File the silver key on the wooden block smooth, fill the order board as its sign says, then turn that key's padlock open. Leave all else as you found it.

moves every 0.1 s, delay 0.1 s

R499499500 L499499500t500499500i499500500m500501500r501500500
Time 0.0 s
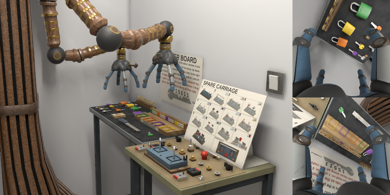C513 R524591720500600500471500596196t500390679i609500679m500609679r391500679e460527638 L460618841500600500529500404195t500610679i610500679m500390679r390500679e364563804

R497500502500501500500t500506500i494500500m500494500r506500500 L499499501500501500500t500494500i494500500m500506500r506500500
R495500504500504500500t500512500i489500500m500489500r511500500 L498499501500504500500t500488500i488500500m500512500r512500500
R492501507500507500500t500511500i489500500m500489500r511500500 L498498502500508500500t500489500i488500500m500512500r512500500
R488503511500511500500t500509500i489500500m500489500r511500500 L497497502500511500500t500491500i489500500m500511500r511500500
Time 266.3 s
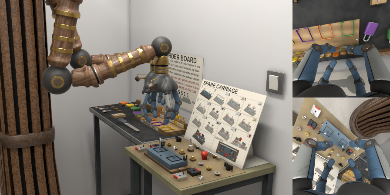C513 R515603609500600500462500592078t500451679i549500679m500548679r452500679e417560582 L512623759504600502412503547058t500539679i538500679m500461679r461500679e415558711

L470499543500510502500
L470499543500509501500
L471500543500509501500
L471503542500510502500
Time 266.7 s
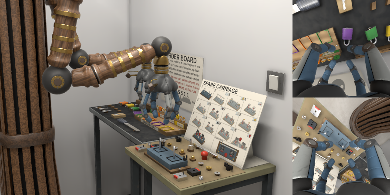C513 R515603609500600500462500592078t500451679i549500679m500548679r452500679e417560582 L499623778503600501420502559059t500540679i539500679m500461679r460500679e413558715

L471506542500510502500
L471508541500509501500
L474509537501508501500
L477508532501507501500
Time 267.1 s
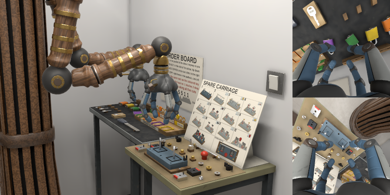C513 R515603609500600500462500592078t500451679i549500679m500548679r452500679e417560582 L487627796501600500429501570059t500540679i539500679m500461679r460500679e413556721

L483506523500505501500
L489503514500503501500
L495501506
L498500501
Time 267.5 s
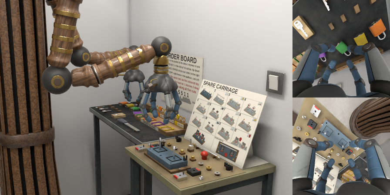C513 R514603609500600500462500592078t500451679i549500679m500548679r452500679e417560582 L482629804500600499433501574059t500540679i539500679m500461679r460500679e414555725

L499499499501500500500
hold
hold
L500499499
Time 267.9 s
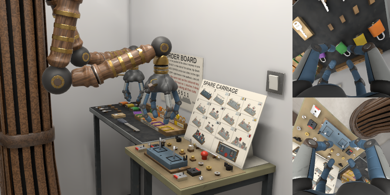C513 R514603609500600500462500592078t500451679i549500679m500548679r452500679e417560582 L482629804500600500433500574059t500540679i539500679m500461679r460500679e413555725

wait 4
L500498498
hold
hold
hold
